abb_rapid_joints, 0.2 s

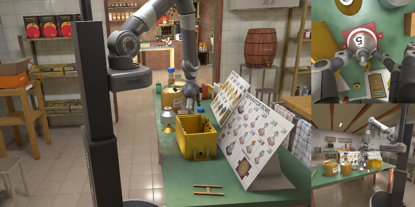R joints -8 46 3 127 -11 6 -32, 456 74 108, 3 2 -100, 65 76 4, 50, tips 0 -38 176, 30 109 169, 0 35 178, -30 113 166. Torso joints 922. Base. Camera -268 -1088 629, 37 87 -32, 91 -41 -4
MoveAbsJ [-7.6,45.7,2.5,127.0,-10.7,6.2,-32.4], vmax, fine, tool0;
g_MoveTo 49.6;
Set_thumb [0.0,-37.8,175.9];
Set_index [30.3,109.3,169.3];
Set_middle [0.0,35.1,178.1];
Set_ring [-30.3,113.5,165.9];
Set_torso [921.6];
Set_base [0.0,0.0,0.0];

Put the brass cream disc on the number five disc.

MoveAbsJ [-7.5,45.4,2.6,127.1,-10.8,6.4,-32.5], vmax, fine, tool0;
g_MoveTo 50.4;
Set_thumb [0.0,-37.7,175.9];
Set_index [30.3,119.3,161.4];
Set_middle [0.0,35.8,178.0];
Set_ring [-30.3,123.5,157.9];
Set_base [0.1,0.0,0.0];
